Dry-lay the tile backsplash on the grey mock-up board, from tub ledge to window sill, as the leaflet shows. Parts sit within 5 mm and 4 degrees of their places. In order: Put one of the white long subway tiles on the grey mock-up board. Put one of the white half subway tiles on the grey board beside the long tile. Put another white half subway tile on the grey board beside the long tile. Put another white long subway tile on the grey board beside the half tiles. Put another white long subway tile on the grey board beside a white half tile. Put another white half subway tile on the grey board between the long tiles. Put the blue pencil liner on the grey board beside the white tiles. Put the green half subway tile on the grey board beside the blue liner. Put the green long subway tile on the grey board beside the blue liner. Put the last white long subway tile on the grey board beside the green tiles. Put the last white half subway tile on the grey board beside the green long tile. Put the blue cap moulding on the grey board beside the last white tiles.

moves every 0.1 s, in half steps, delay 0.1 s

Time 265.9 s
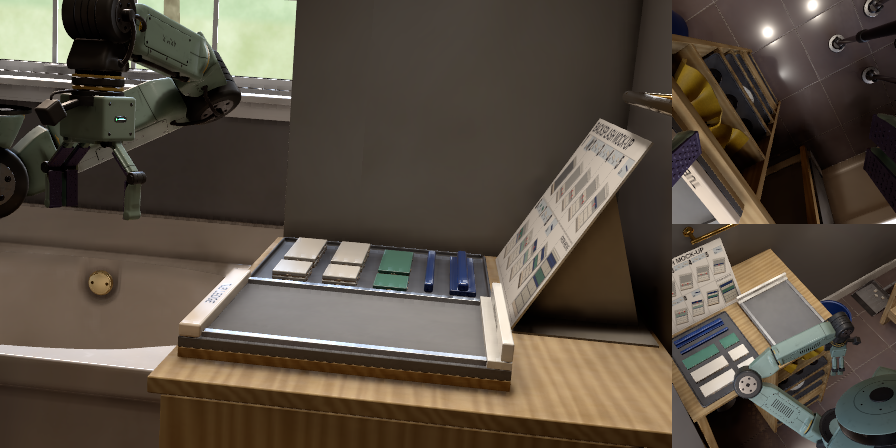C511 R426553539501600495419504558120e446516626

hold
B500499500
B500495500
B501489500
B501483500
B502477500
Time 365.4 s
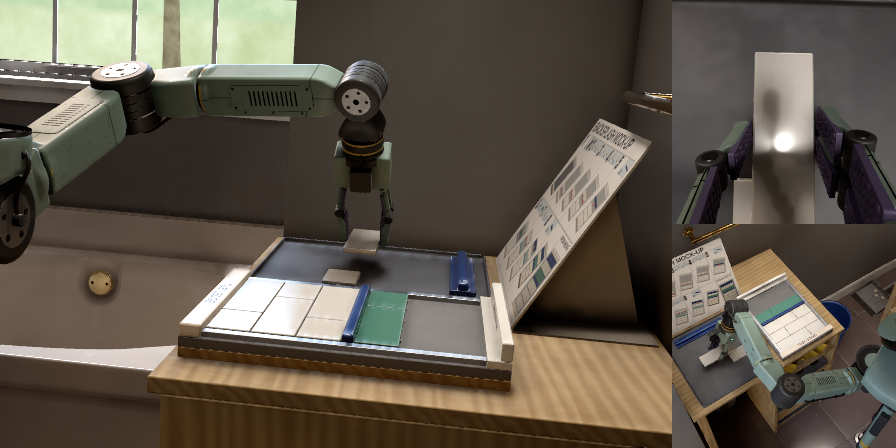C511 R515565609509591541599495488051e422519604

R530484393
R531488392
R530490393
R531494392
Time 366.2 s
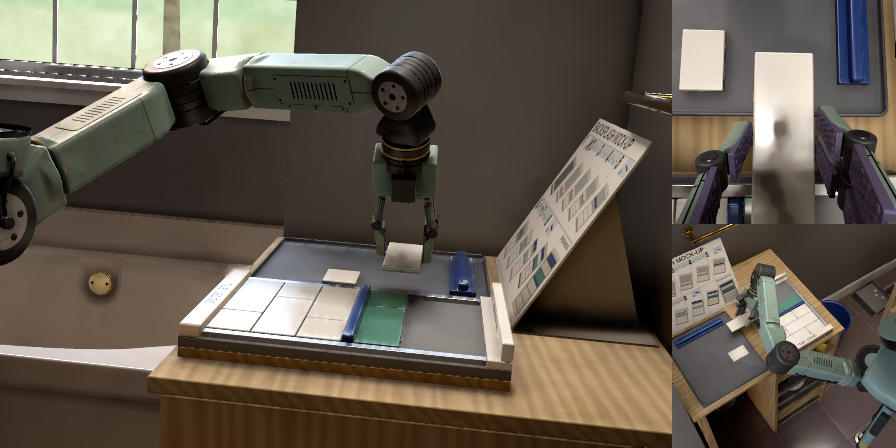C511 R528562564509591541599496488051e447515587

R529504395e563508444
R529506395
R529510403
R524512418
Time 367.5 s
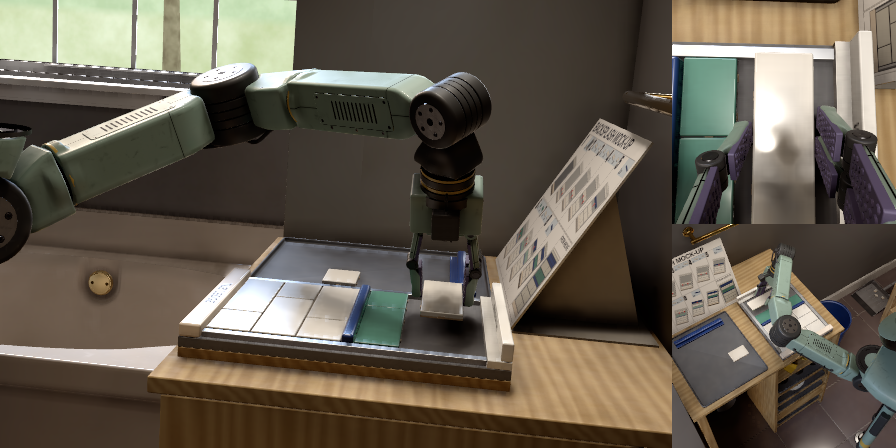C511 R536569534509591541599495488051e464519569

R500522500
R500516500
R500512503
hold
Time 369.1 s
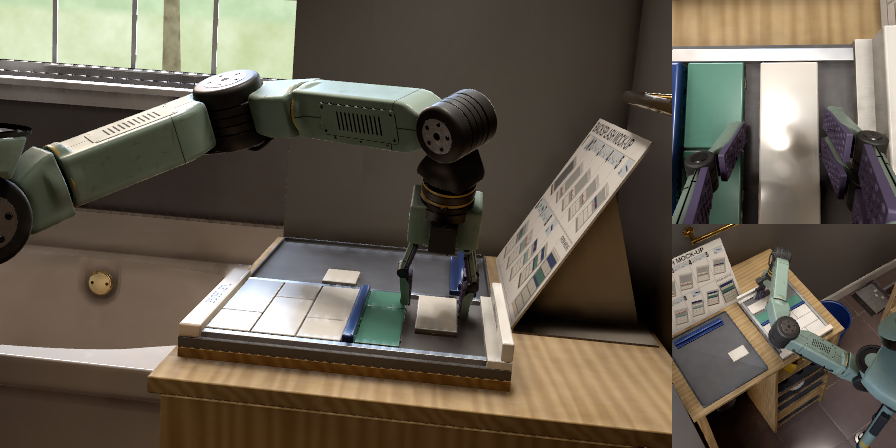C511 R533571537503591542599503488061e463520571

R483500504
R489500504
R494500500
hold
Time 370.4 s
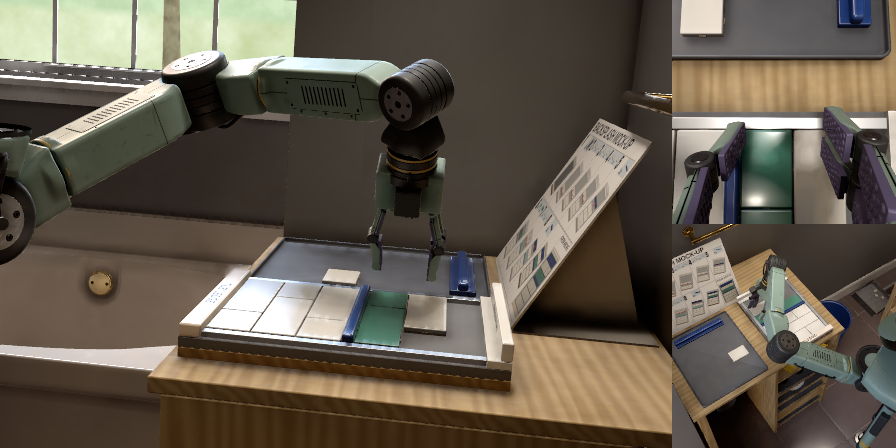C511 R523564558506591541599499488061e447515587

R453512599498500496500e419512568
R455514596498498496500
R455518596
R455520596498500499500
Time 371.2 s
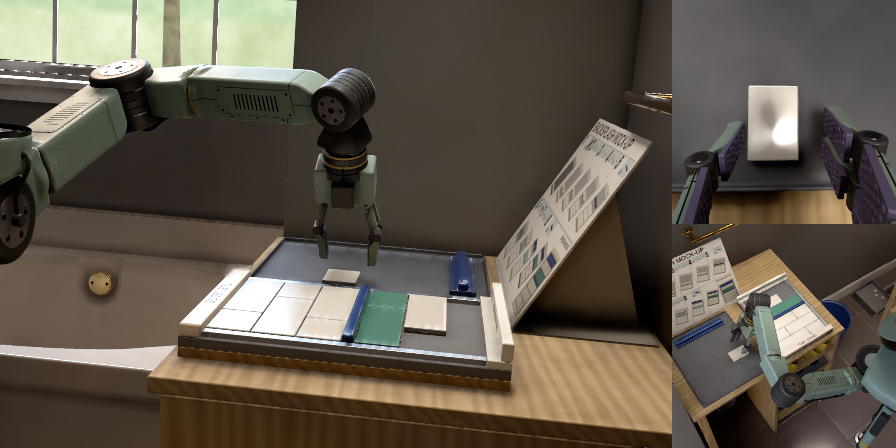C511 R506571594509592539599495488061e418520606

R492506515
hold
hold
hold
R500510500
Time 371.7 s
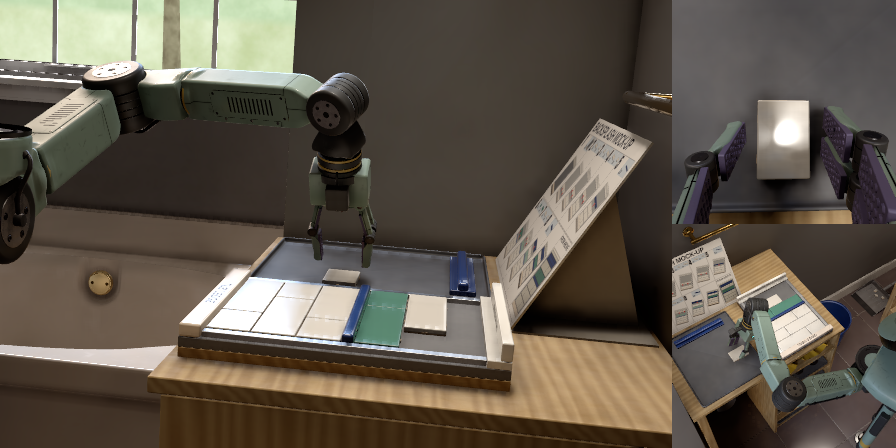C511 R505572596509592539599496488061e417521607

R500522500
R500528500
R501526498
R501518498
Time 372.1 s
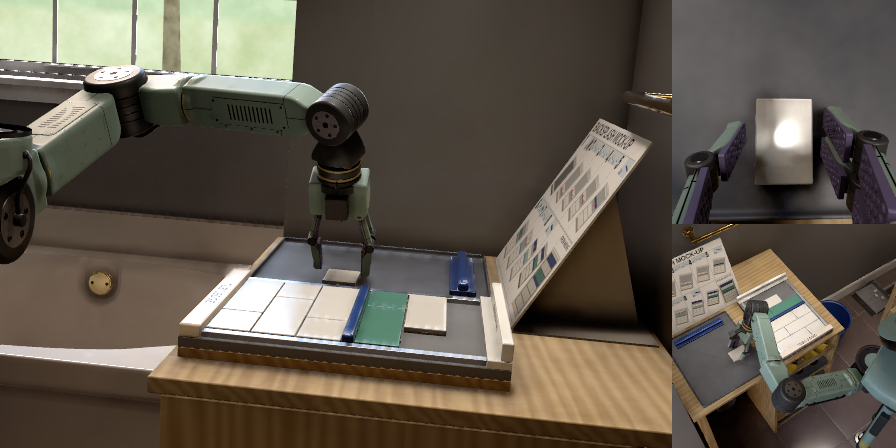C511 R505577596509592539599496488061e417523607

R500510500
R500506500
hold
hold
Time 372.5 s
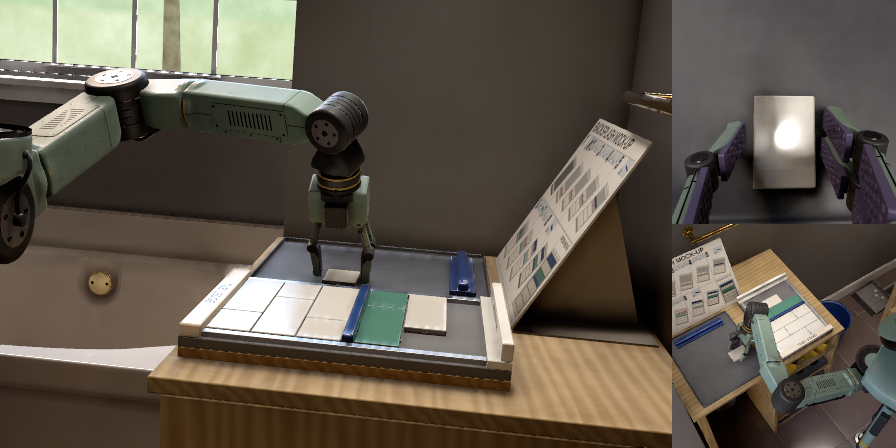C511 R506578596509592539599496488061e417524608

hold
R500500500500498500482
hold
hold
R499500502
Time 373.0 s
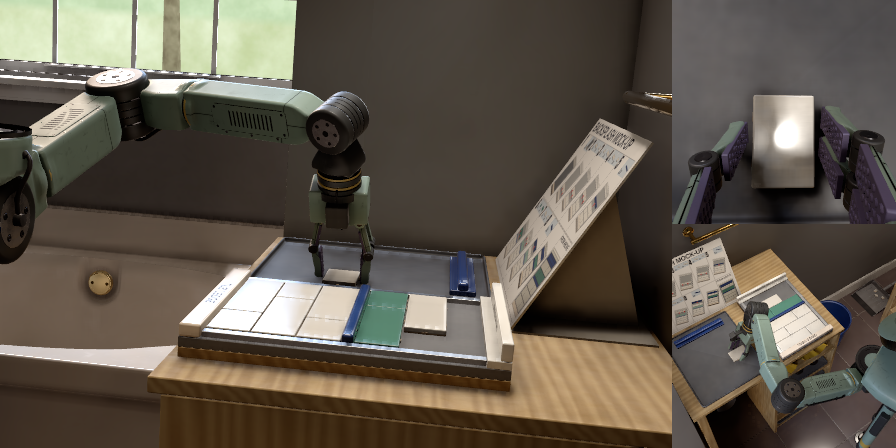C511 R506578595509592539599495489052e417524608

hold
hold
hold
R500502500502500501490
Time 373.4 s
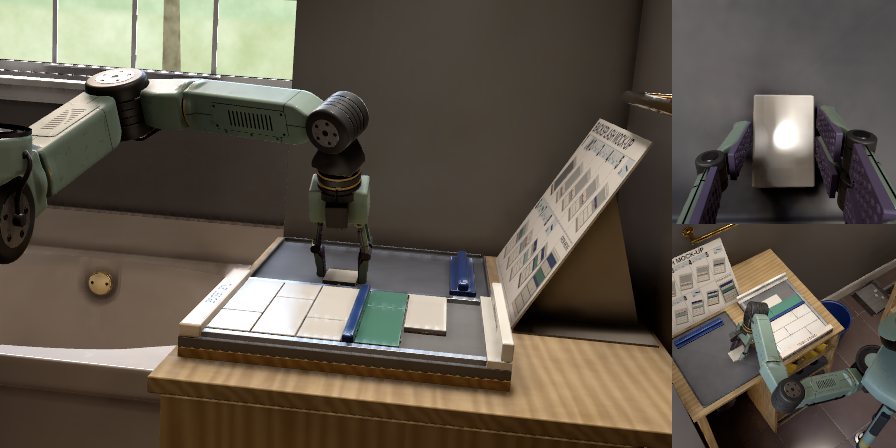C511 R506578596509592539599495489051e417524608

R500494500
R500484497
R506470484
R512456462498500499500
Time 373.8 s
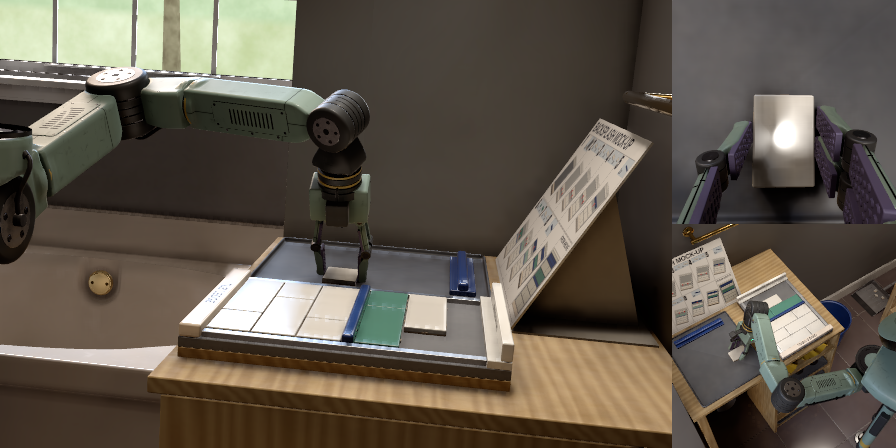C511 R506576595508591540599496489051e418522607

R519452439497500500500
R526458419496500502500
R531468407494500500500
R532476400e564492466
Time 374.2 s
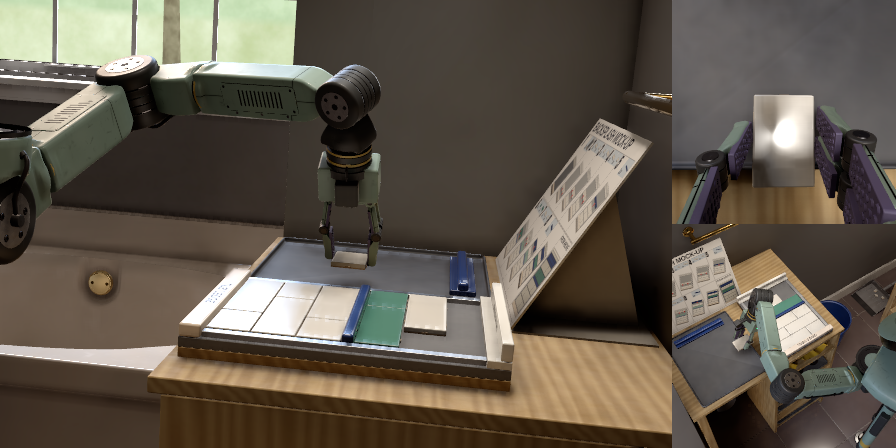C511 R510567582508592538599496489051e427517601

R530480399494500500500e566494462
R532486397
R532490397494502500500
R532492400494502500500
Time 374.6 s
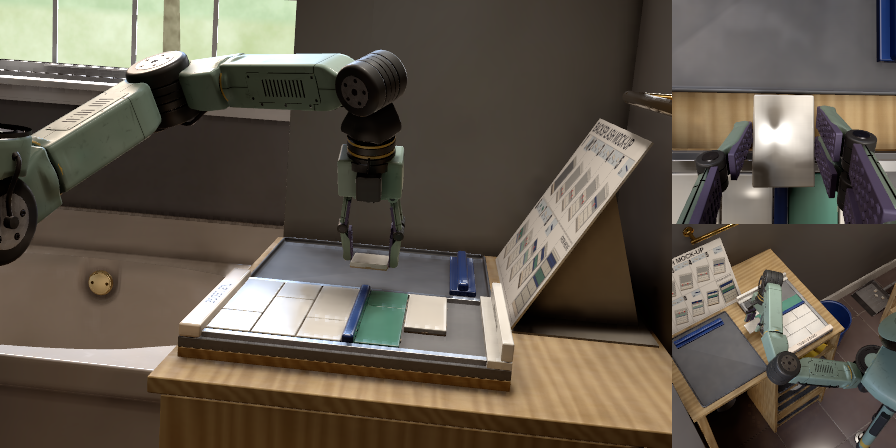C511 R516563561508593535599496489051e441515592

R532494400
R532498400496500499500
R532500397496500499500
R532502397494500500500
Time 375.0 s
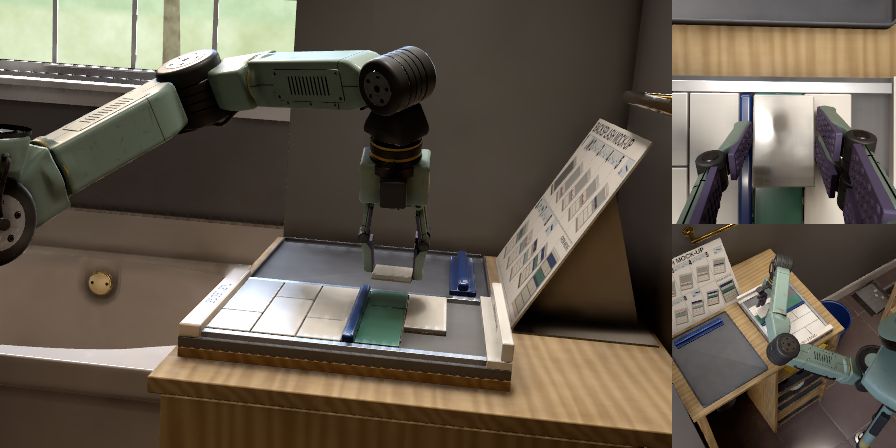C511 R523562540508594532599496488051e454514580

R532504397494500500500
R532506397494500500500
R529508406496502499500e548516436
R526512416
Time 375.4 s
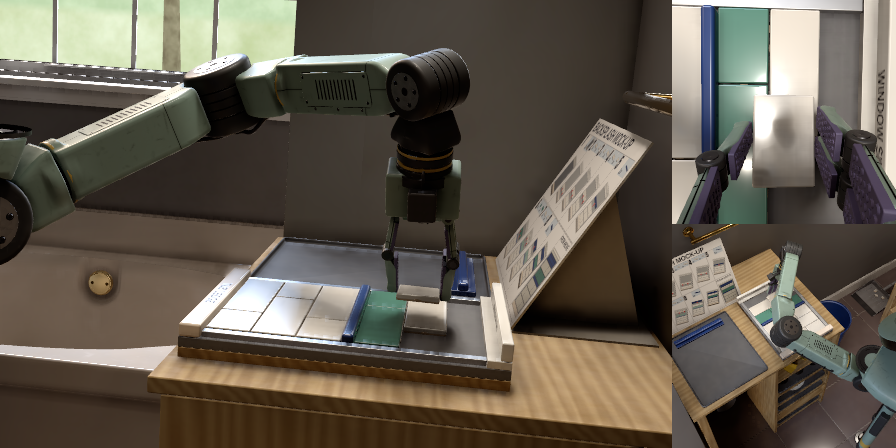C511 R529563518507596529599497489051e465516565

R520514435
R513514458498500499500
R507510480
R502504494
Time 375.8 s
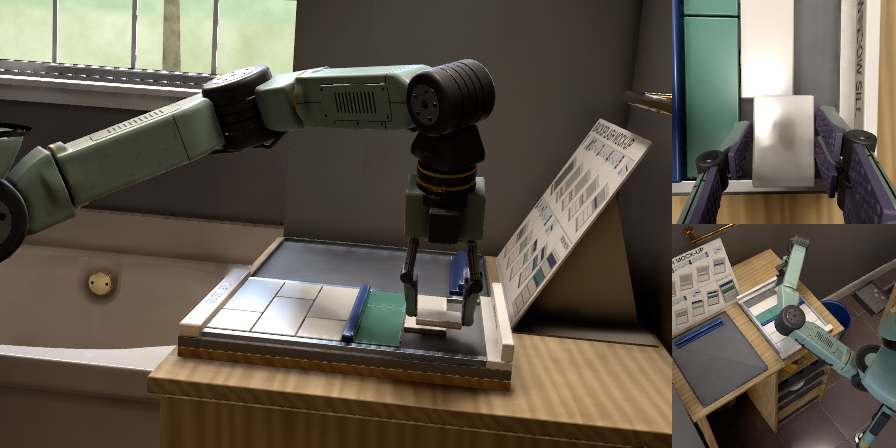C511 R533566506507596528599496488051e470518557

hold
hold
R500508500
R500518500500498500500
R502524501
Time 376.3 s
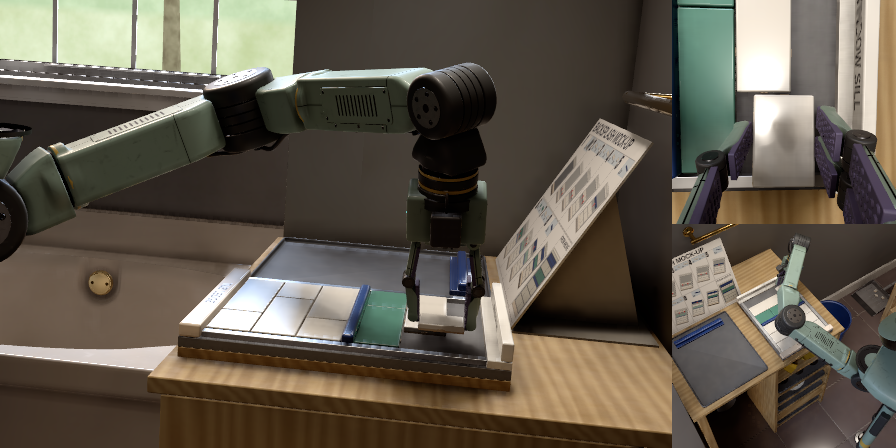C511 R533567506508596527599495488051e470519557

R500522503502500501500
R499516502508500499500
R500512497518500497500
R500508497520500496500
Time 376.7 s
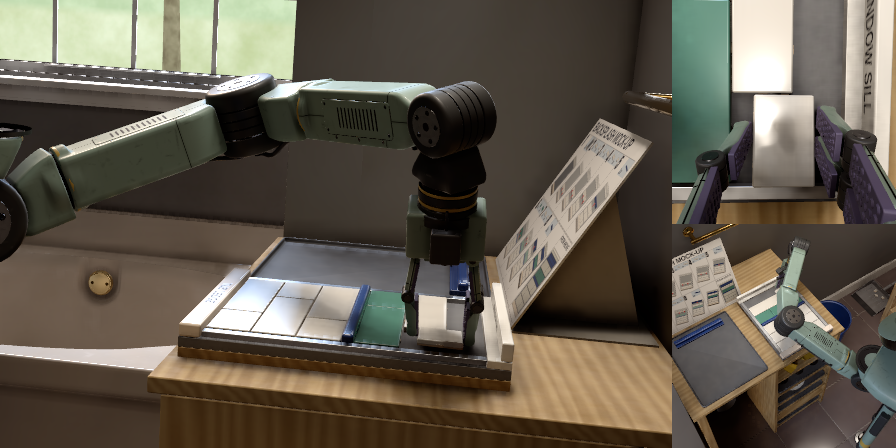C511 R533571506508595531599496489051e471520555

R500506497514500499500
R500504500
R500502500503500500500
R500502500
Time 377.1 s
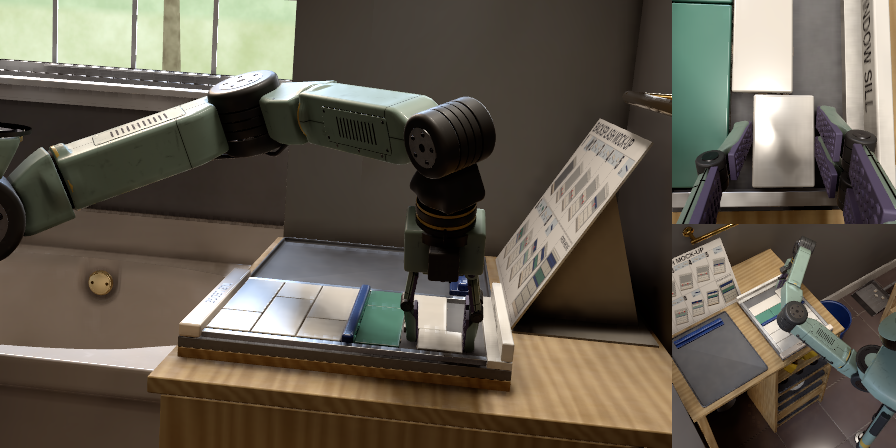C511 R533572506509592539599496488051e472519553

hold
R500502500500500500510
hold
hold
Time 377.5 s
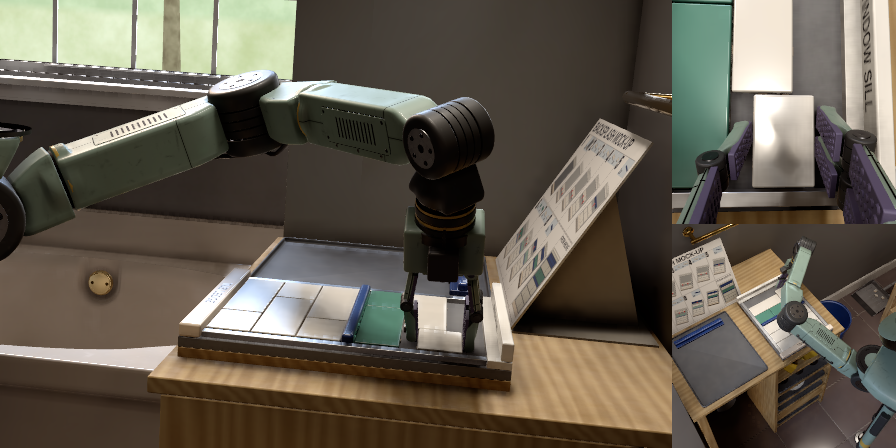C511 R533572506509591539599495488053e472519553

hold
R500498500500500503500
R500494506502500510500
R501492511502500515500
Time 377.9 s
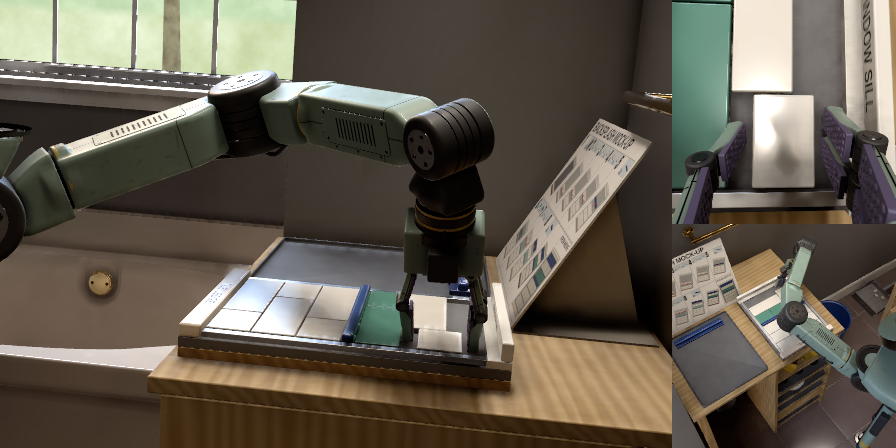C511 R533572506508591540599496488061e472519552

R492494512501500511500
R481498507
R475498504
R476500503
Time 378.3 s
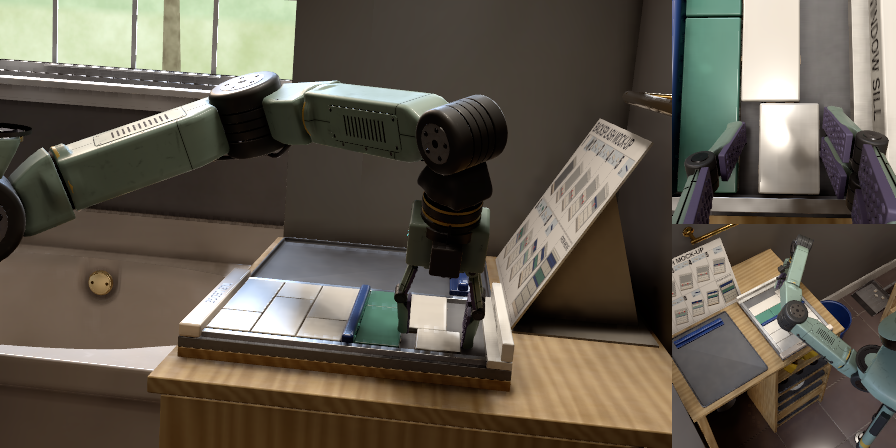C511 R531571508502591540599503488061e472519553

R483500501
R489500501
R494500500
hold
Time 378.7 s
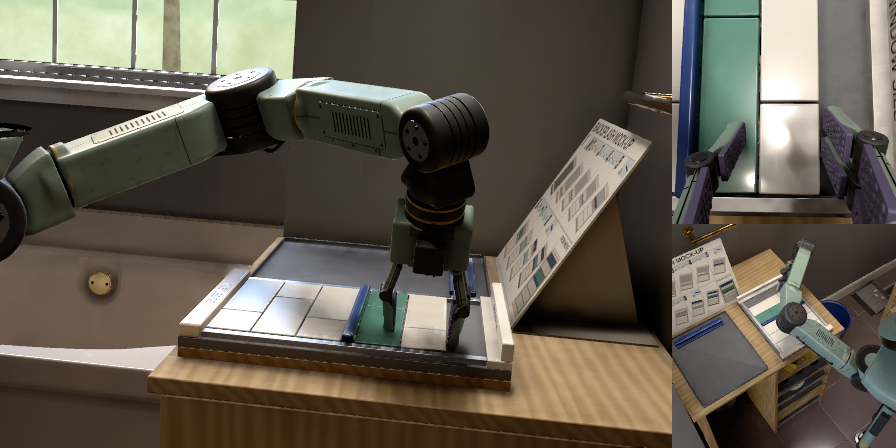C511 R528571508503591540599502488062e471518555

hold
R503492505
R511484512500500503500
R518474531
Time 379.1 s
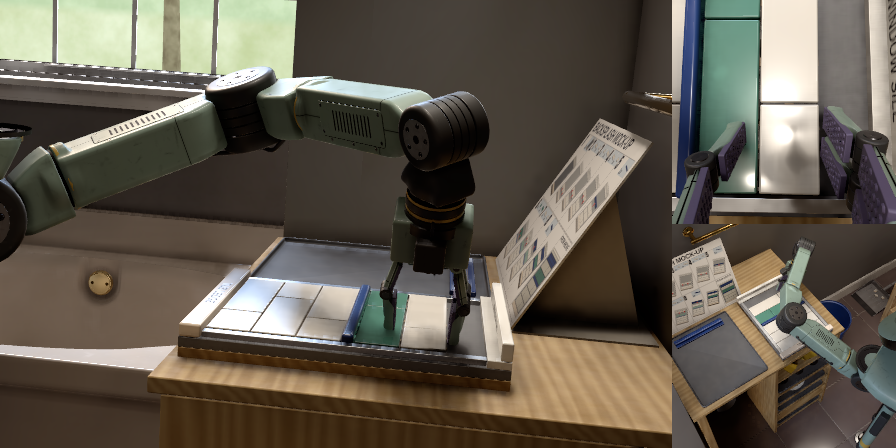C511 R529570509502592540599503488061e471518555

R522470554
R522468581498500499500
R520470595
R522476602498500499500
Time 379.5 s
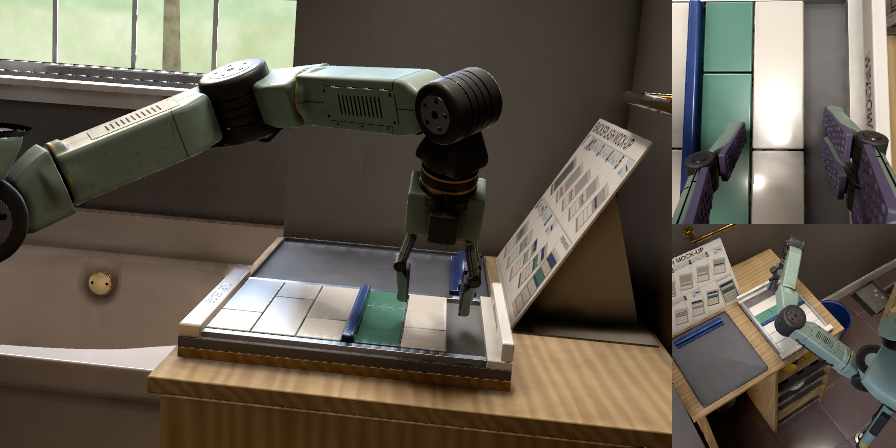C511 R533564524502592539599503488061e466515562

R522482602497500500500
R522488602496500499500
R522492605
R522494605498500499500
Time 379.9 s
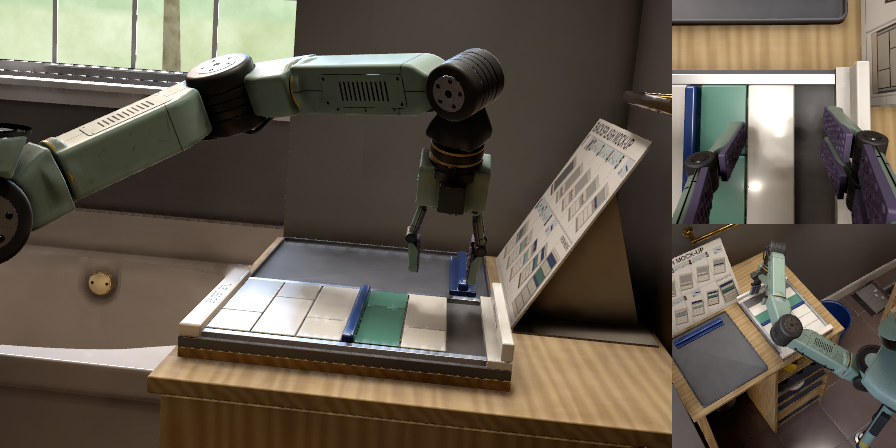C511 R538561546503593537599502488061e461515571

R524496603498500499500
R524498606497500497500
R524500603
R524502603498500499500
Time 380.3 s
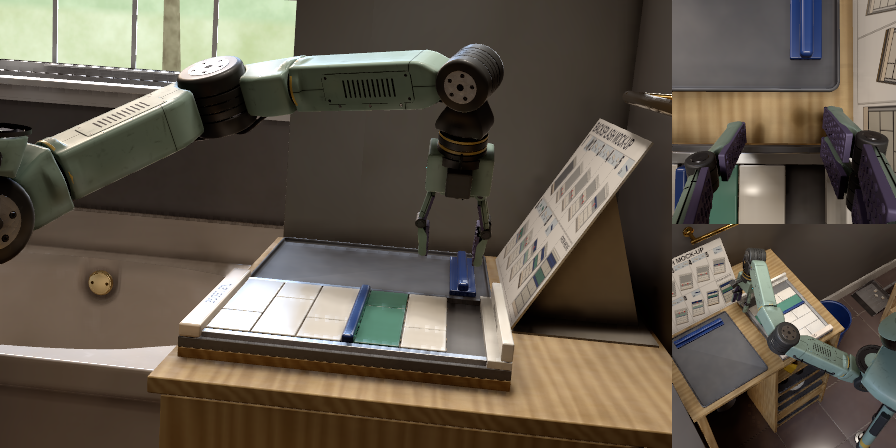C511 R543560567503594535599501488061e457517577

R525502602498500499500
R525504602
R525506605
R526506603
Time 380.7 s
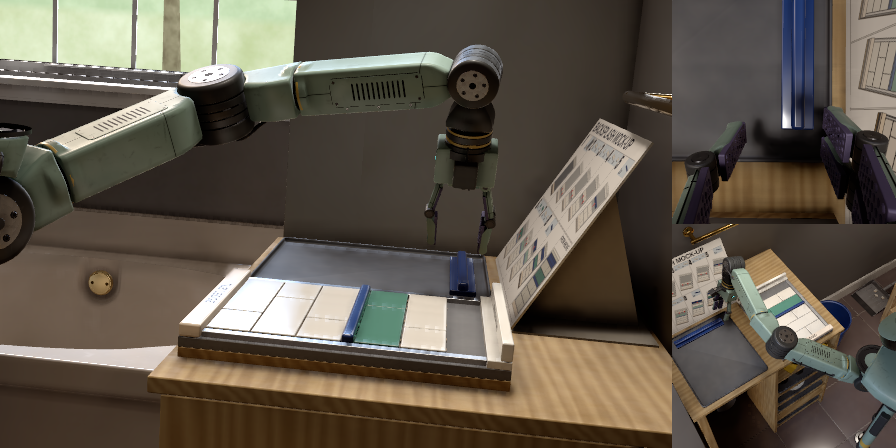C511 R548561589503594534599501488061e458520579

R525508602
R524510591
R520510577
R516508554
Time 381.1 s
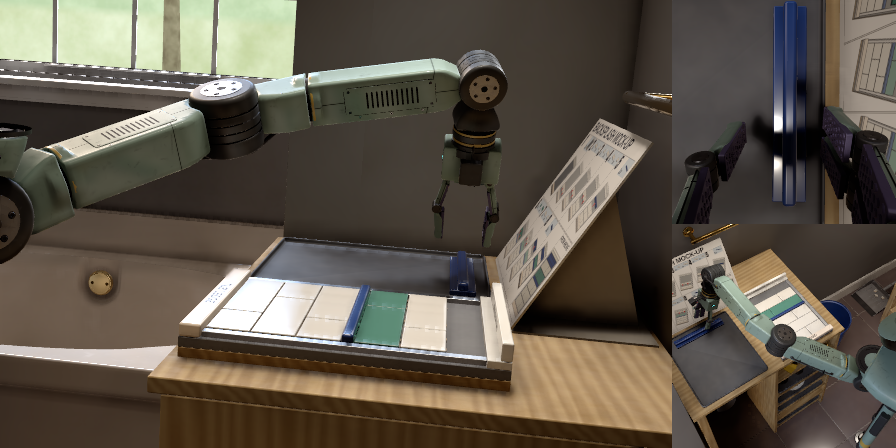C511 R552563608503594534599501488061e463525574

R512508535
R507504514
R502502504501500498500
hold
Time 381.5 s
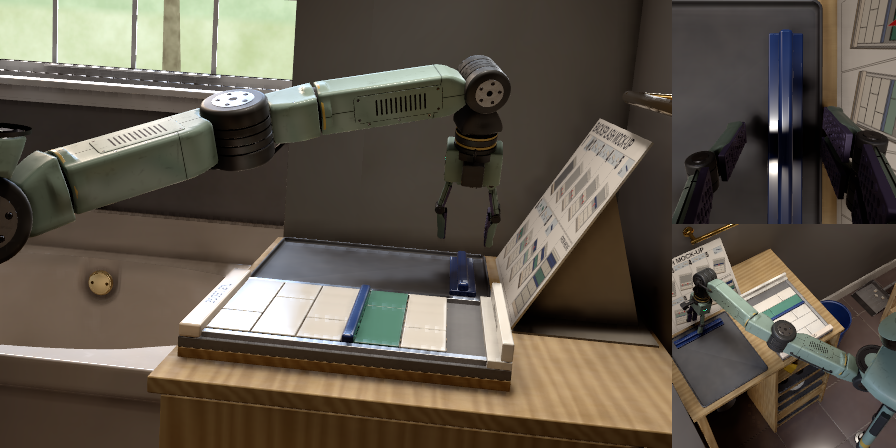C511 R554564612504594534599500488061e466526572

hold
R501512498500500500466
R501526498
R502536501
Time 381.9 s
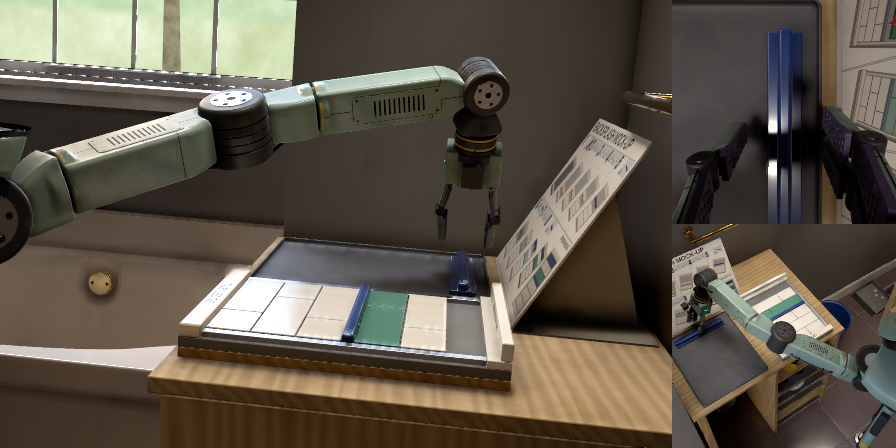C511 R554566612504594534599500488054e465527573

R499538502
R500534500
R500528500
R500520500
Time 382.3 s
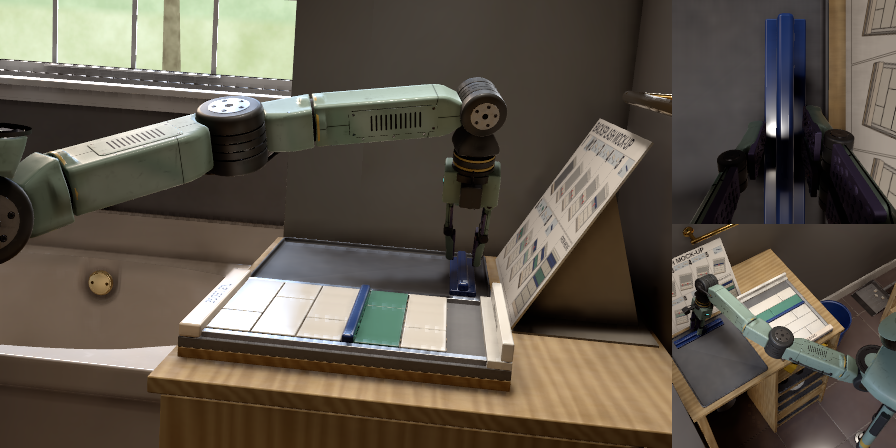C511 R554573612504594534599500488027e464530577

R500514500
hold
hold
hold
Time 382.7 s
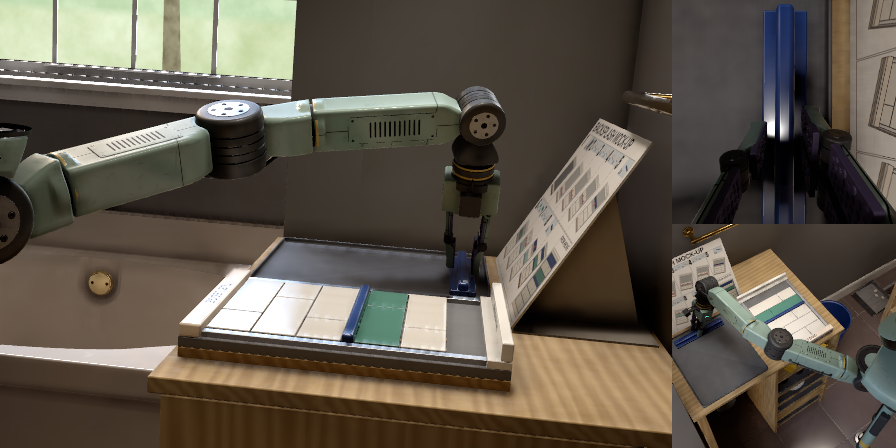C511 R554575612504594534599500488027e463531577

R500498500500500500481
hold
R500500500
hold
hold
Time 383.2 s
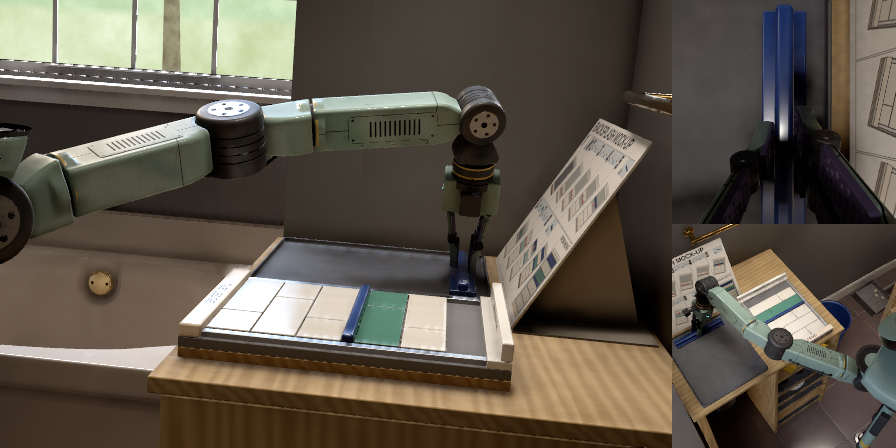C511 R554575612504594534599500488016e463531577

hold
hold
hold
R500498500
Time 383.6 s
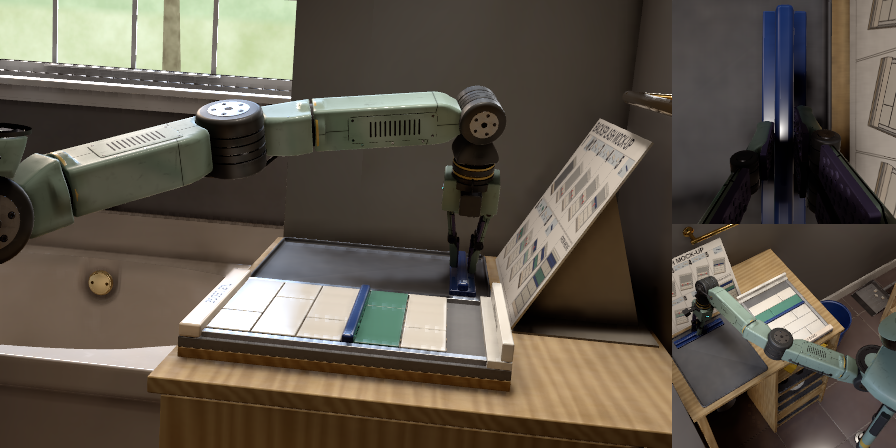C511 R554575612504594534599500488016e463531577

R500488497
R499472492
R495452472
R492438448
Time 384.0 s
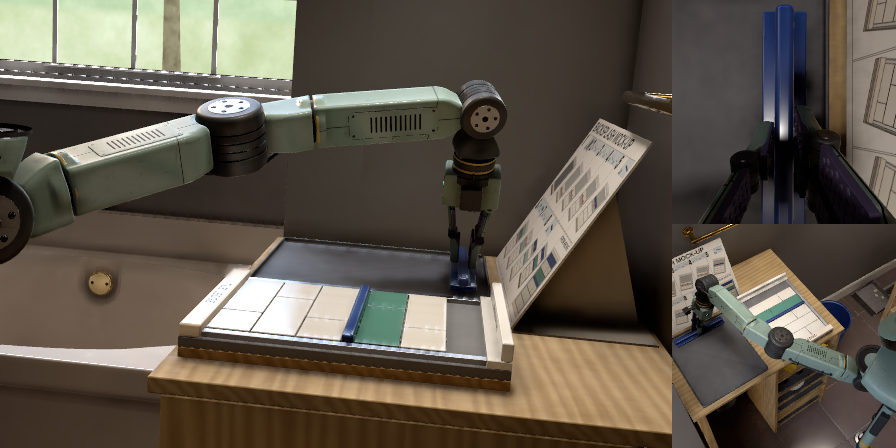C511 R554570610504594534599500488015e463528576

R491440423
R490450406503500500500
R487462393
R486472392
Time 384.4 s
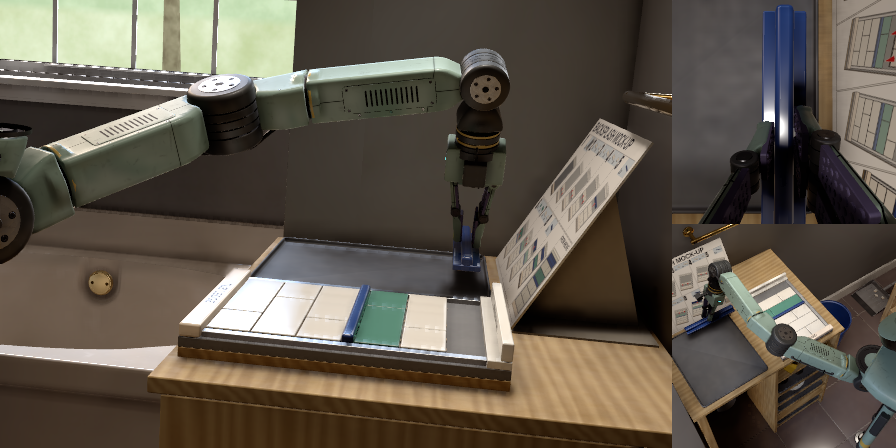C511 R552560592505593536599500488015e460520576

R486478386
R486484386500500500500
R486488386e513490477
R486492386502500501500e518496471
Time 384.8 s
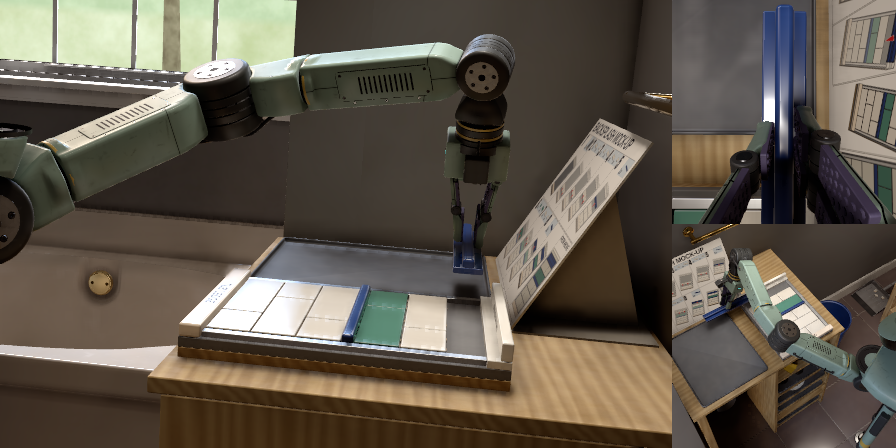C511 R548556568505593537599499488015e461516573

R487496385
R487498382
R486502386
R486504389500498500500
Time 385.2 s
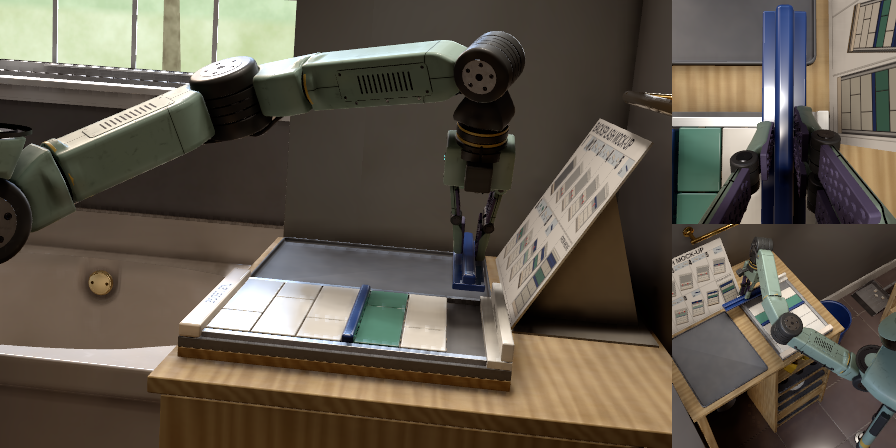C511 R546556545505593537599500488015e465515565

R488508396502500501500
R490510411
R493514438500500500500
R495514463
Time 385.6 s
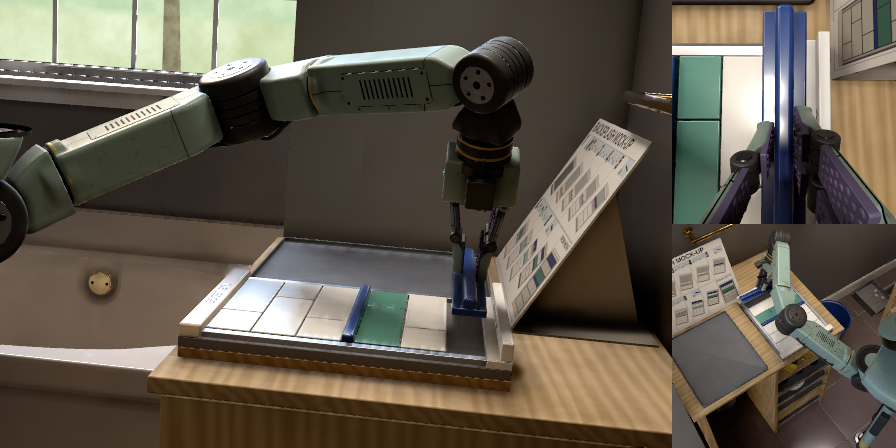C511 R543558527504592538599500488015e469516556

R496508483
hold
R500498500
hold
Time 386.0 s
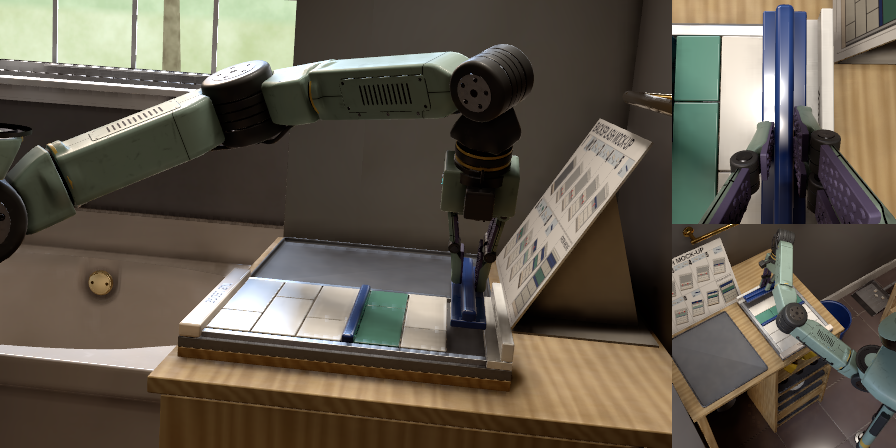C511 R543559524504592538599500488015e469516556

R500500500
R500512500
R500524500
R502530501
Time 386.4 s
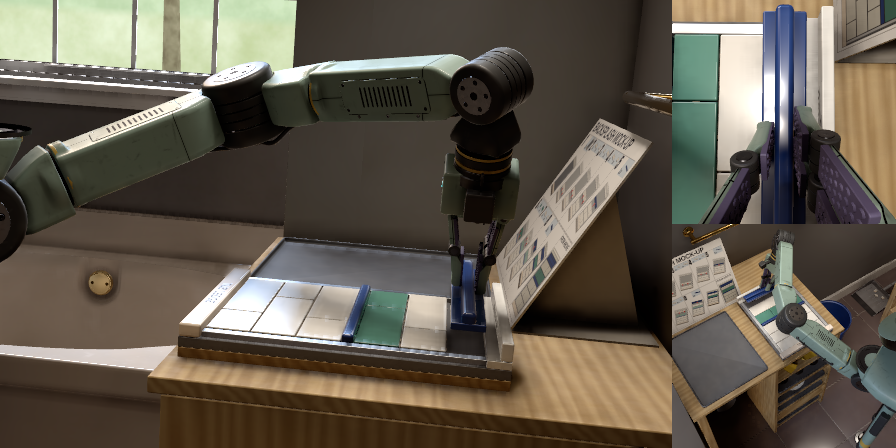C511 R543562524504592538599500488015e470517556

R500530500
R500526497
R498520496
R500514497497500500500
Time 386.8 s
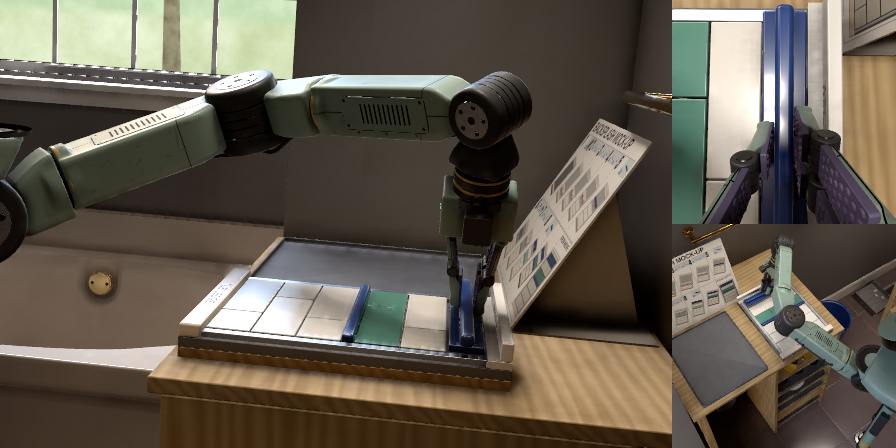C511 R543567524504592538599500488015e470520557

R500512500494500500500
R502508501494500500500
R500506500494500500500
hold
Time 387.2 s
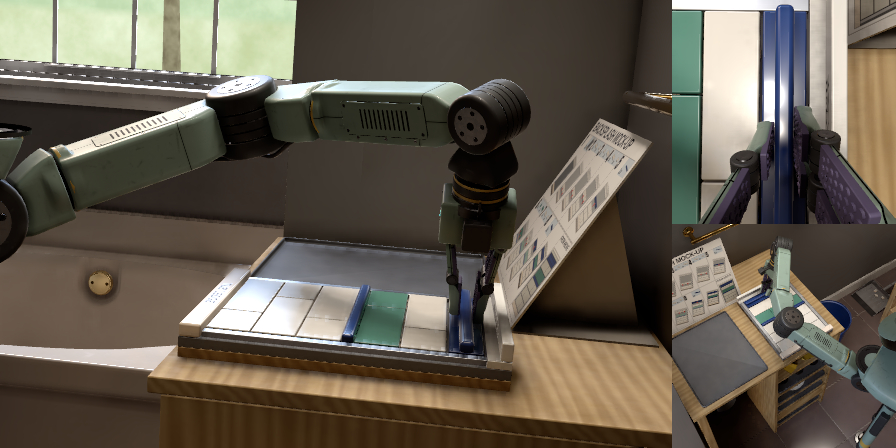C511 R543569524504594534599500488015e470521559

hold
R500502500500500500516
hold
hold
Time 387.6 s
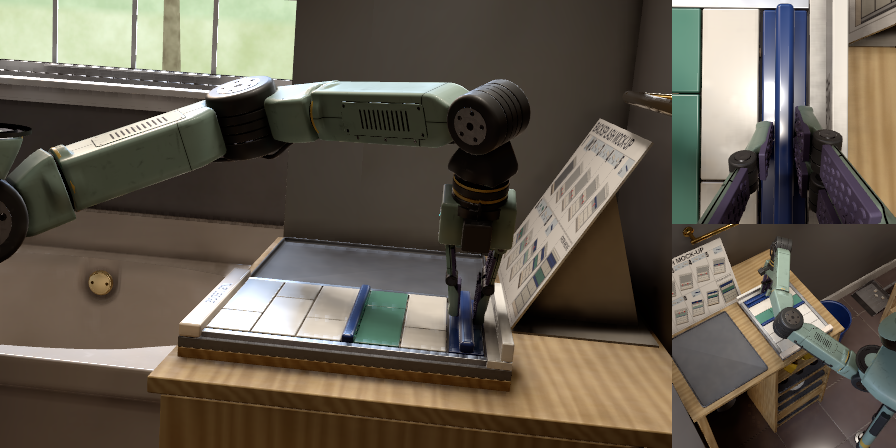C511 R543570524504594534599500488024e470521559

hold
hold
R500490500
R499480502
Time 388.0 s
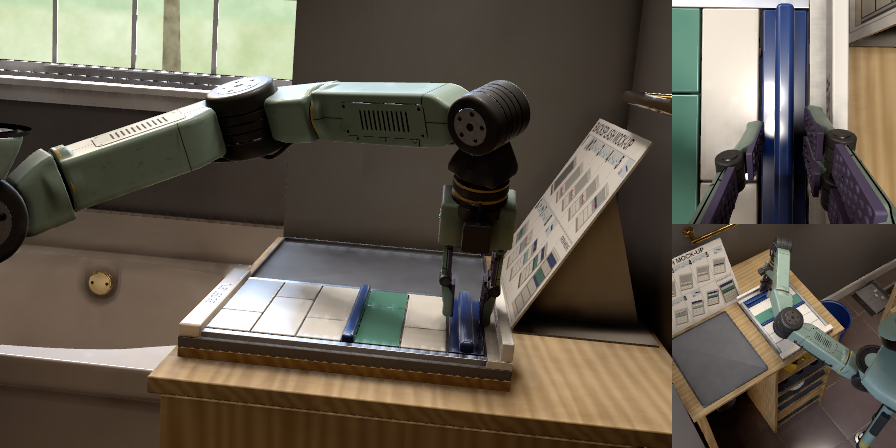C511 R543569524504594534599500488032e470521559

R494464500
R492456501
R492460501
R492472501
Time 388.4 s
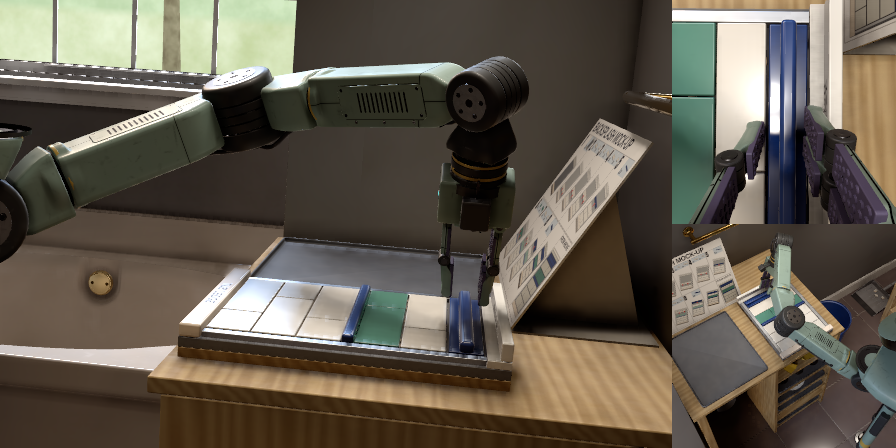C511 R542561524504594534599500488032e469517559

hold
R499496502
hold
R500500500
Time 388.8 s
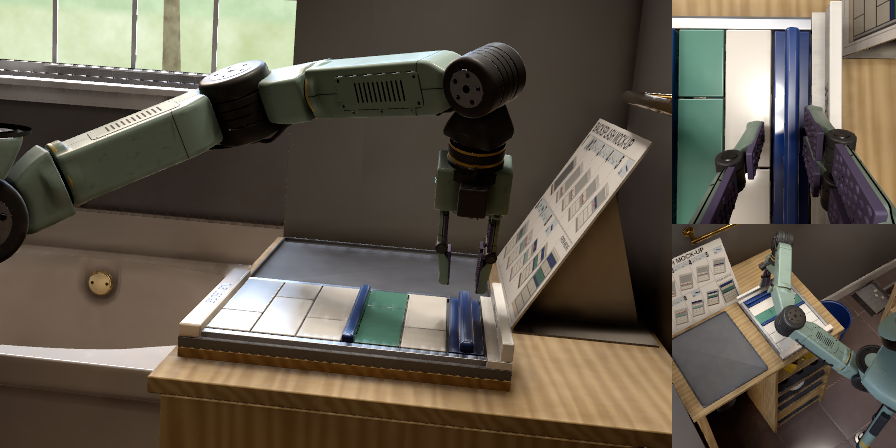C511 R541560525504594534599500488032e468516559

R500498500500500500540
R496492502500500500540
R490480505500500500540
R475466516500500500540
R459458528500500500540
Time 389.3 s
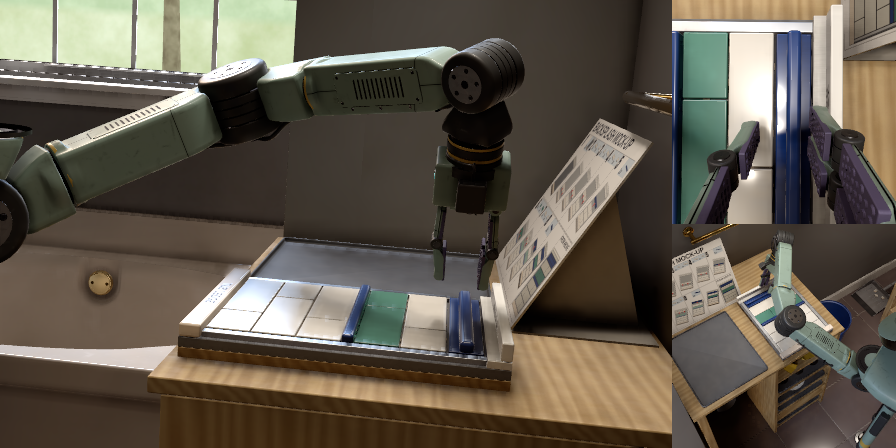C511 R540557525504594534599500488048e466514560

R440452541500500500540
R428452546500500500540
R422454549502500501540
R421456550500500503540
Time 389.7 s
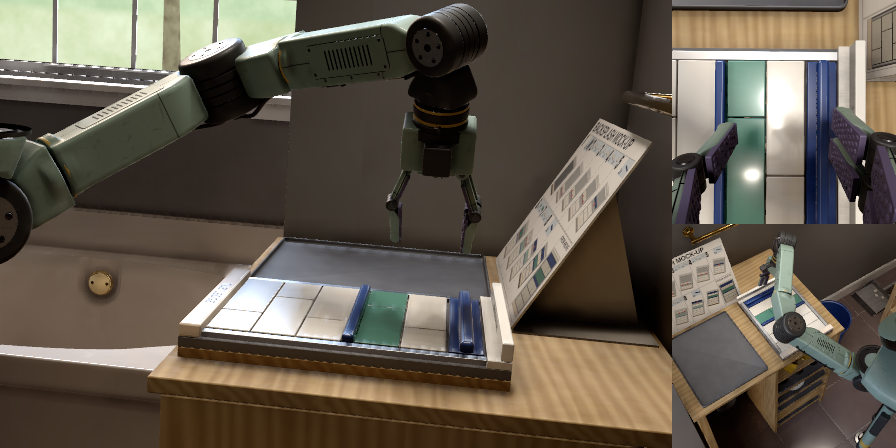C511 R527547534505594534599499488083e455507572

R429464547500498503533e444484552
R439470539
R456480528
R473488519
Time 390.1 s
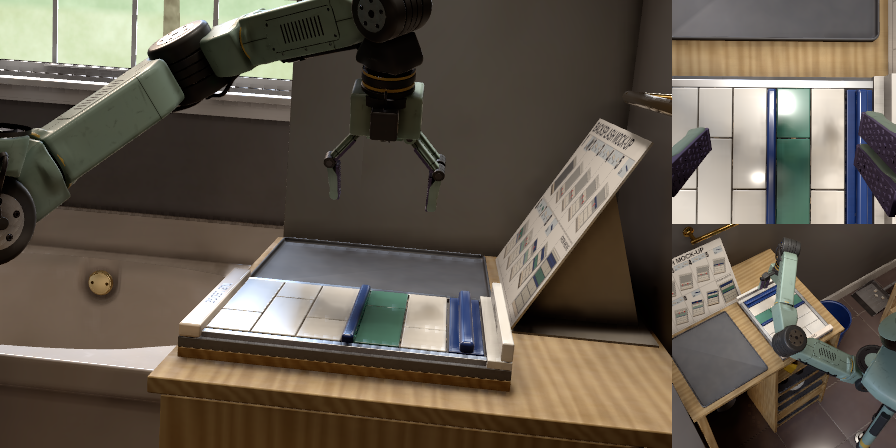C511 R513540542505594534599499488118e445504581

R488496508
hold
hold
hold
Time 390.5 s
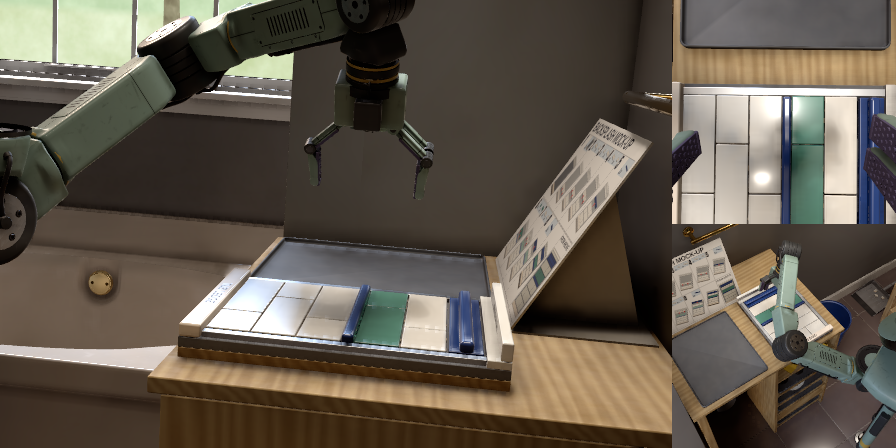C511 R511539544504594534599500489120e444504582

hold
hold
hold
hold
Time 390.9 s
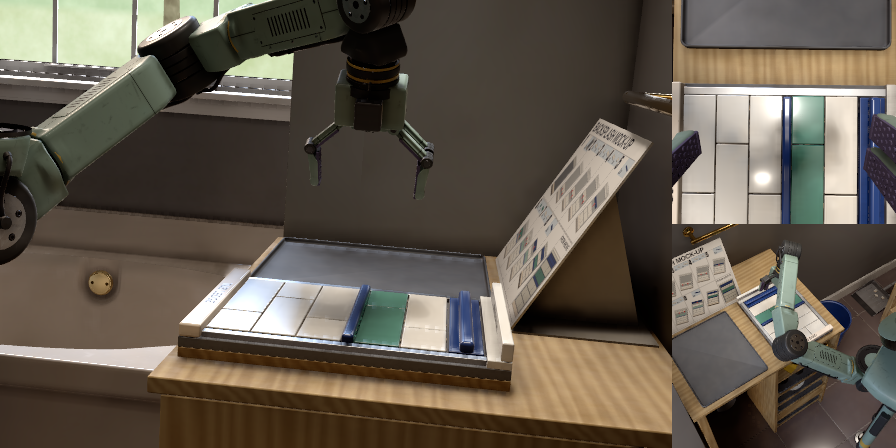C511 R511539544504594534599500489120e444504582

hold
hold
